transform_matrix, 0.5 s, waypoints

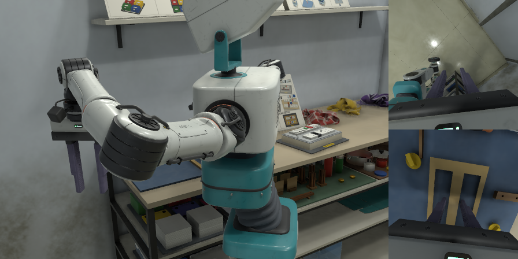R 257 -467 26, 0 0 -100, -75 -66 0, 46. L 330 330 255, 0 0 -100, 99 12 0, 44. Base. Camera -105 1020 634, 25 -92 -31, -97 -25 -4
right matrix: 0.663 -0.749 0.000 0.257 -0.749 -0.663 0.000 -0.467 0.000 0.000 -1.000 0.026; gripper: 0.046
left matrix: -0.124 0.992 0.000 0.330 0.992 0.124 -0.004 0.330 -0.003 -0.001 -1.000 0.255; gripper: 0.044
base: 0.000 0.000 0.000

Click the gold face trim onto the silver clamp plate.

right matrix: 0.657 -0.754 0.000 0.257 -0.754 -0.657 0.000 -0.467 0.000 0.000 -1.000 0.026; gripper: 0.000
left matrix: -0.124 0.992 -0.001 0.331 0.992 0.124 -0.006 0.329 -0.005 -0.002 -1.000 0.255
